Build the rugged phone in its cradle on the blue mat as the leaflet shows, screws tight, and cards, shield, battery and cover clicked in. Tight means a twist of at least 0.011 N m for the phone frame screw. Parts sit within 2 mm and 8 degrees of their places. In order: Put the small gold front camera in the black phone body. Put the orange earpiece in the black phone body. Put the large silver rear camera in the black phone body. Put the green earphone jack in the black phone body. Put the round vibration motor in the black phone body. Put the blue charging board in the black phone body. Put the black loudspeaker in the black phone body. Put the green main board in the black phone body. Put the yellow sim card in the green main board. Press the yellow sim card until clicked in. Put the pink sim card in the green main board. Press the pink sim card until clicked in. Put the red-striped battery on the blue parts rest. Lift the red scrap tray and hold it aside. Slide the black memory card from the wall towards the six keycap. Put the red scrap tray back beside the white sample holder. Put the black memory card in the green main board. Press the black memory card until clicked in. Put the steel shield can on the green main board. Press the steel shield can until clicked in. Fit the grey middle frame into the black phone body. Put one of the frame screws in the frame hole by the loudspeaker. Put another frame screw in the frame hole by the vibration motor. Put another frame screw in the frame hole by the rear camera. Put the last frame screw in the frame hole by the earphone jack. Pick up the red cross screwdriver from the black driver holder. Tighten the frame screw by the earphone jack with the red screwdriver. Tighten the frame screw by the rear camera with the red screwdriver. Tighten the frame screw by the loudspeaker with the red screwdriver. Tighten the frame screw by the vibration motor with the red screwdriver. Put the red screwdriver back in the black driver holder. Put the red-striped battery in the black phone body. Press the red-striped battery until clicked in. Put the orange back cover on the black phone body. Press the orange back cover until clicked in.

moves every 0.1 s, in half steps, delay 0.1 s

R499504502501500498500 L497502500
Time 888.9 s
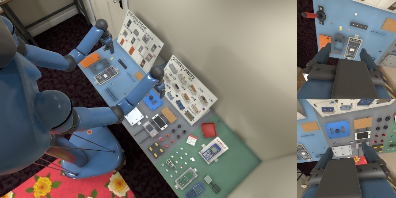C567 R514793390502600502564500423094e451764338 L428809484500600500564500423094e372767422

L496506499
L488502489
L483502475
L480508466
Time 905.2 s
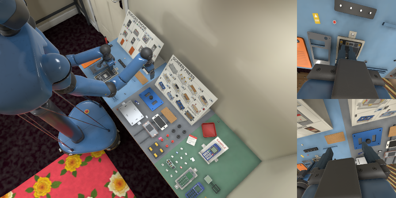C567 R499816437502600502557500418094e434787386 L427848467500600500562500421012e344799446

R460548466500546500500 L429484541500478500500
R447552457499550502460 L418486546500472500500
R437550446499552502460 L413486550500470500500
R430546439500552500466 L415488551502470501500
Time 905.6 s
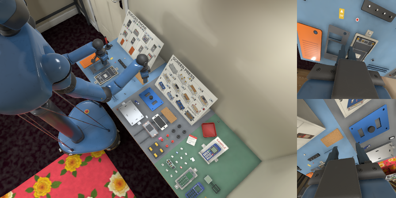C567 R491826429502600501526500403054e425793379 L413843476500600499574499433012e334800444

R425536436500552500500 L414488553502470501500
R424526434501552503500 L415488551502470501500
R420518432501554503500 L419490549502470501500
R420514432499552502500 L427492545500470500500
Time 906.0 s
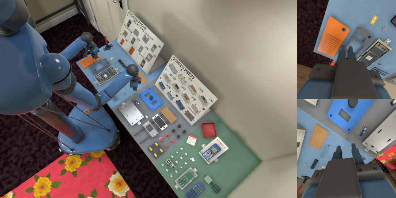C567 R476834416501600500485500401025e409799366 L394840488500600500587500451012e326800439

R420512429499552502500 L437494537500474500500
R420512429502552501500 L449496529502482501500
R420514432502552501500 L465498520502490501500
R420518432499552502500 L478500512
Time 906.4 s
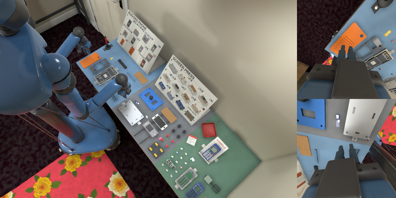C567 R458836400501600500447501415020e390800353 L381837496501600500595499469012e324799435

R429524438499548502500 L489502505
R439532447502542501500
R462544467502528501500
R486550488500516500500
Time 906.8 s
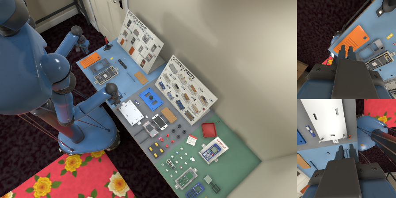C567 R443840387500600501420500440020e371795342 L378837498500600500595500470012e324799434

R498540496
R499526497 L498502499
R498514499500500500500
R497506498
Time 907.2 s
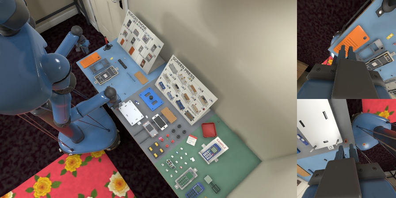C567 R442848386500600501416500446020e368794340 L378837498500600500595500470012e324799434

hold
hold
hold
hold
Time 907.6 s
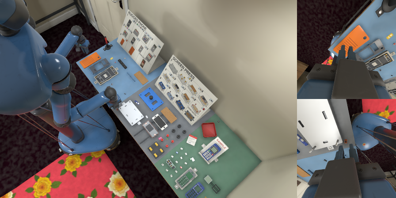C567 R442849386500600501416500446020e368794340 L378837498500600500595500470012e324799434

R497504498 L497504498
R495506497
L496504499
hold
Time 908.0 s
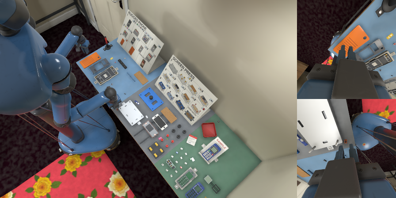C567 R441849386500600501416500446020e368794340 L378837498500600500595500470012e324799434

hold
hold
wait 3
R498494496500496500500
R498482496500488500500
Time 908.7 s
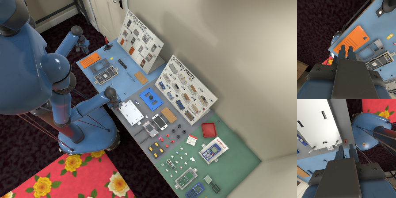C567 R441849386500600501416500445020e368794340 L378837498500600500595500470012e324799434

R498472496500464500500
R496466495500436500500
R496474488500420500500
R495488482500414500500
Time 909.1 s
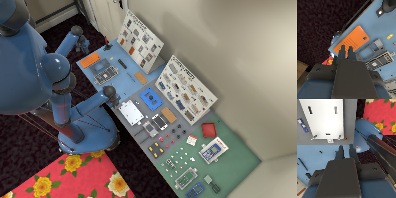C567 R441842385500600500441500420020e368794340 L378837498500600500595500470012e324799434

R496514485500412500500
R497536491499414497500
R496540495499418497500
R498532496500424500500
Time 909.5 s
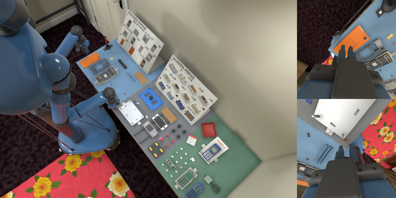C567 R441845383500600500502500400020e366793340 L378837498500600500595500470012e324799434

R498522496500452500500
R497516498500480500500
hold
hold
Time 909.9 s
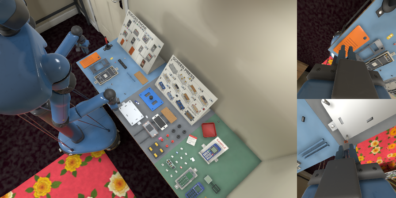C567 R441849383500600500533500405020e366793340 L378837498500600500595500470012e324799434

hold
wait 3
R498510496500498500500
R498518496
R498530496
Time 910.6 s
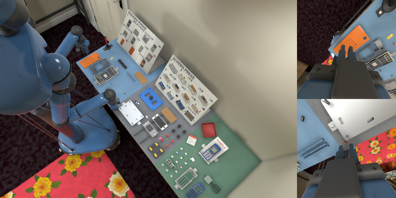C567 R441850383500600500533500406020e366793340 L378837498500600500595500470012e324799434

R498536496
R499530497
R498520499
R497512498
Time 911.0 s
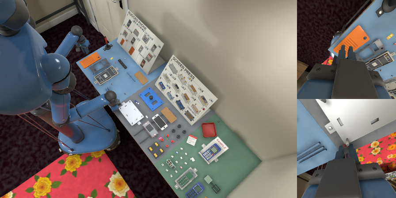C567 R441856383500600499533500406020e366793340 L378837498500600500595500470012e324799434

hold
hold
R498504496
R498506496
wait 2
R498502496
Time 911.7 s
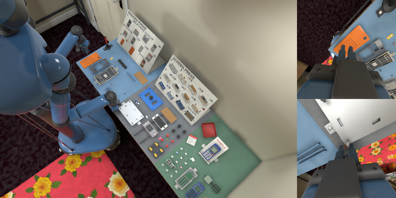C567 R441857383500600500533500406020e366793340 L378837498500600500595500470012e324799434

R498500496
hold
hold
hold
R497502498501498498492
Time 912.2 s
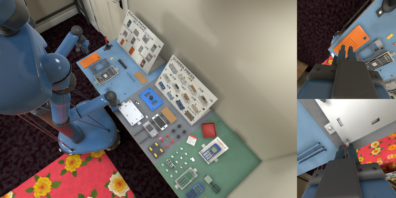C567 R441856383500600500533500406020e366793340 L378837498500600500595500470012e324799434

hold
R498504496500500500500
hold
hold
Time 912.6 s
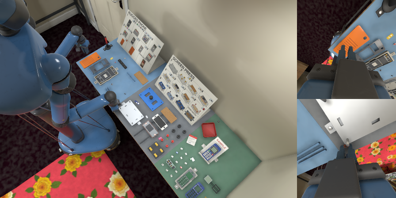C567 R441856383500600500534500406013e366793340 L378837498500600500595500470012e324799434

hold
R497486498
R498466499
R497448505
R493438517500498500500
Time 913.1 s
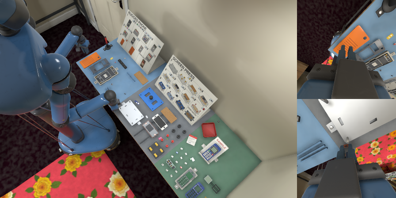C567 R441852383500600500534500406013e366793340 L378837498500600500595500470012e324799434

R490442547500494500500
R489456574502490501500
R487476592502488501500
R484492603500488500500
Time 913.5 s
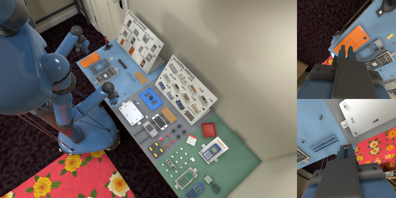C567 R440839393501600500538500407013e374795338 L378837498500600500595500470012e324799434

R482500606500490500500
R481504608500490500500
R483504609502488501500
R484502607502488501500
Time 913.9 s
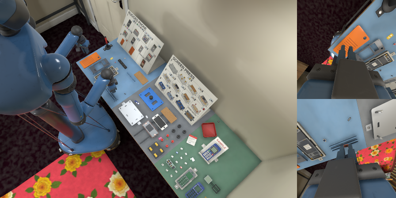C567 R436838416501600500545499411013e390799346 L378837498500600500595500470012e324799434

R484502607502488501500
R484504607500488500500
R485506605500488500500
R484510603502488501500
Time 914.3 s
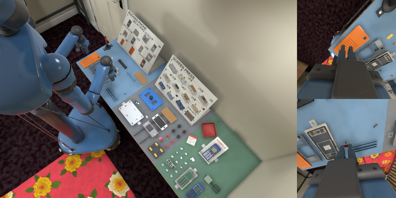C567 R433838440500600499553499415013e399800364 L378837498500600500595500470012e324799434

R484524593502490501500
R487538578503490499500
R491548549
R496552521500496500500
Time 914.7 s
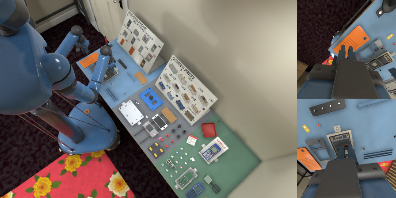C567 R430843460500600500560500420013e403797381 L378837498500600500595500470012e324799434

R498542506
R498526499
R497512498
hold
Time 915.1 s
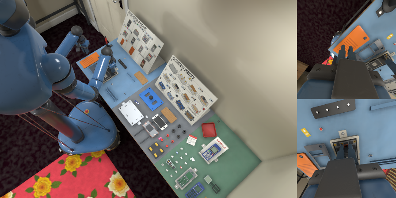C567 R430851464500600499562500421013e404796383 L378837498500600500595500470012e324799434

R497502498
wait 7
R496500499
hold
hold
hold
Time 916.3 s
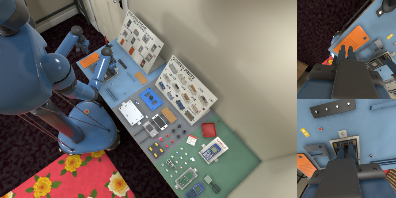C567 R429852464500600500562500421013e403796383 L378837498500600500595500470012e324799434

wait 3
R498504499
R497508501
R497510501
R497510501
hold
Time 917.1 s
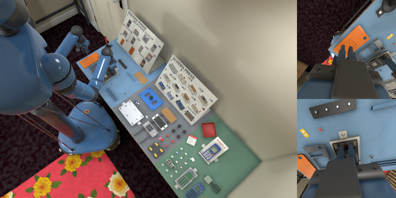C567 R430853464500600500562500421013e404796383 L378837498500600500595500470012e324799434

R497504498501500498504
R497502498
R497500498
R497494498
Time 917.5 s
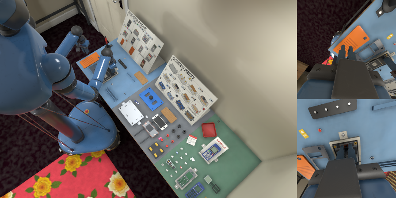C567 R430854464501600500562500421013e403796383 L378837498500600500595500470012e324799434

R497490498
R497488498
R497488498
hold
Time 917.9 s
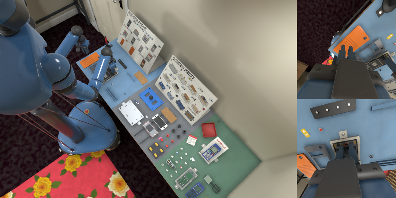C567 R430852464501600500562500421017e403796383 L378837498500600500595500470012e324799434

hold
hold
R496486495500494500500
R497472486500482500497
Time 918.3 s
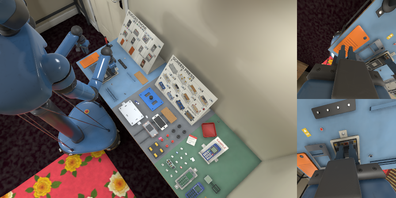C567 R430850464501600500562500422017e403796383 L378837498500600500595500470012e324799434

R496476459500458500500
R495488432499436502500
R493498416500424500500
R494504412500422500500
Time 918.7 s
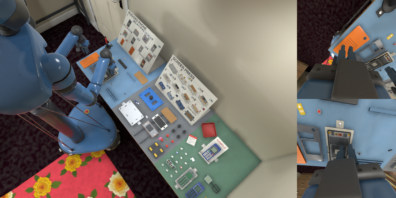C567 R430845454500600500586500450014e402798376 L378837498500600500595500470012e324799434

R495508422498422499500
R494512441498426499500
R495518468498450499500
R496520488498476499500
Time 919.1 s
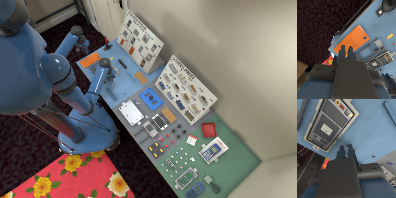C567 R429847438500600500600500503014e398800361 L378837498500600500595500470012e324799434

R497512498500490500500
hold
hold
hold
hold
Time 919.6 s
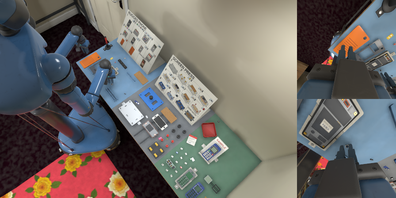C567 R429849438500600500599500511014e397800359 L378837498500600500595500470012e324799434

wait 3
R497508498500502500500
R497514498500504500500
R498522499498504499500
R497528501498504499500
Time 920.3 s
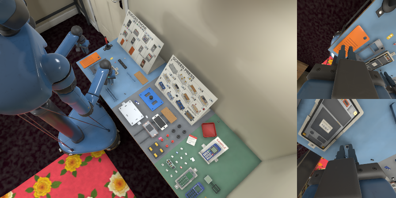C567 R429850438500600500600500509014e397800359 L378837498500600500595500470012e324799434

R497526501
R497518501
R497508498
hold
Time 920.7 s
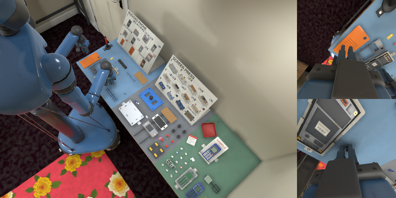C567 R429855438500600499600500507014e397800360 L378837498500600500595500470012e324799434

R497502498500500500494
hold
hold
hold
hold
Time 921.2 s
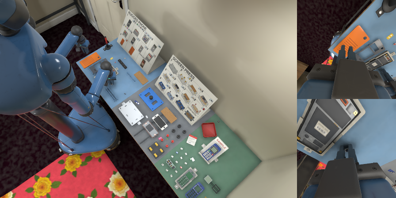C567 R429855438500600499600500507011e397800359 L378837498500600500595500470012e324799434

hold
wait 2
R496494499
R496484499500496500500
R497476501500480500500
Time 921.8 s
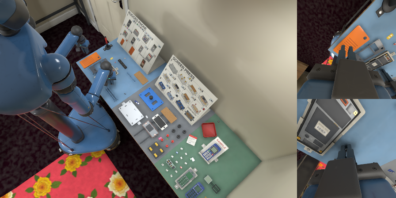C567 R429855438500600499600500507008e397800359 L378837498500600500595500470012e324799434

R498474503500462500500
R499472512500436500500
R500472522500416500500
R503476536500408500500
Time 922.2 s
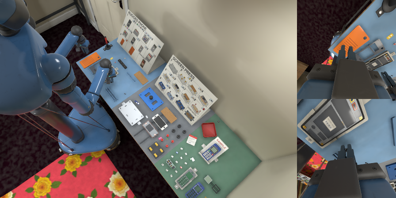C567 R430849440500600499593500536008e398800361 L378837498500600500595500470012e324799434

R504484548500406500500
R503494553500404500500
R503500553501404498500
R505506547501404498500
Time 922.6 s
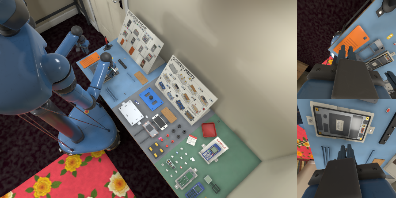C567 R431845449500600499546501589008e401799371 L378837498500600500595500470012e324799434

R503510538500404500500
R502514530502406501500
R500520522502410501500
R499520512500428500500
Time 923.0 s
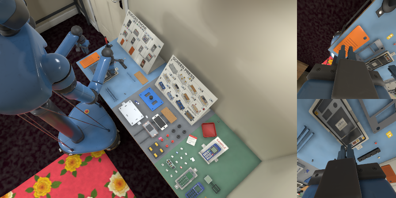C567 R432847459500600500475500597008e403797379 L378837498500600500595500470012e324799434

R498518503501448498500
R496514499501472498500
R497510498
hold
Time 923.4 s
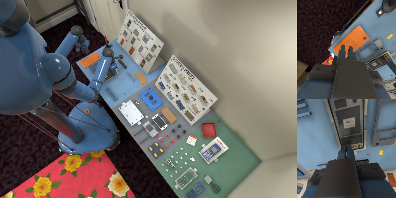C567 R432850461500600500438500579008e404797380 L378837498500600500595500470012e324799434

hold
hold
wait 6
R496506499
R496512499500502500500
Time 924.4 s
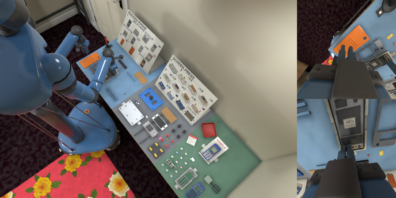C567 R432851461500600500438500579008e404797380 L378837498500600500595500470012e324799434

R496514499
R497512498
hold
hold
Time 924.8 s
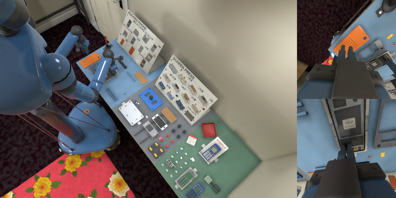C567 R432853461500600500439500579008e404797380 L378837498500600500595500470012e324799434

hold
R497502498500500500504
hold
R497498498
R498492499
R497488501
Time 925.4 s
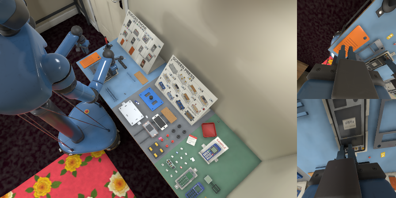C567 R432853461500600500439500579012e404797380 L378837498500600500595500470012e324799434

R496488499
R497492498
R497496498
hold
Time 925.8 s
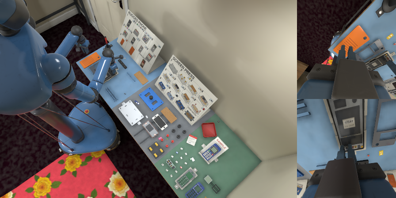C567 R432851461500600500439500579012e404797380 L378837498500600500595500470012e324799434

hold
hold
R497490498
R498474496500500500503
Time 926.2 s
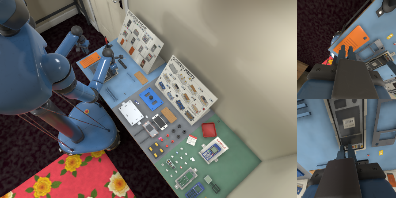C567 R432850461500600500439500579012e404797381 L378837498500600500595500470012e324799434

R503464492
R509460482
R523464462500504500500
R536472447500510500500
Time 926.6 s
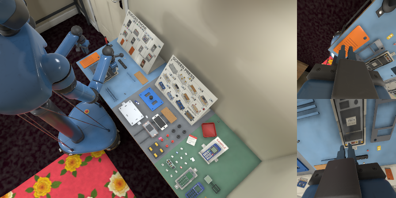C567 R434842458500600500439500579015e404797380 L378837498500600500595500470012e324799434

R542486437500524500500
R546494432498540499500
R548500429498556499500
R548502431500570500500
